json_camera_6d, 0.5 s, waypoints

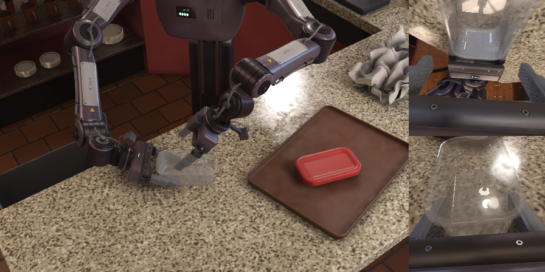R -80 95 1350, 95 27 18, -6 69 -72, 78. L -59 34 1294, -65 53 55, -5 69 -72, 110. Camera 1023, -2 -72 -69
{"right": {"position": [-0.080, 0.095, 1.350], "rotation": [0.315, -0.671, -0.671, -0.062, 0.691, -0.720], "gripper": 0.078}, "left": {"position": [-0.059, 0.034, 1.294], "rotation": [0.761, 0.491, 0.424, -0.048, 0.694, -0.718], "gripper": 0.110}}

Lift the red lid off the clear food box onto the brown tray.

{"right": {"position": [-0.080, 0.096, 1.350], "rotation": [0.314, -0.671, -0.672, -0.062, 0.691, -0.720], "gripper": 0.110}, "left": {"position": [-0.069, 0.065, 1.324], "rotation": [0.758, 0.498, 0.421, -0.058, 0.694, -0.718], "gripper": 0.070}}
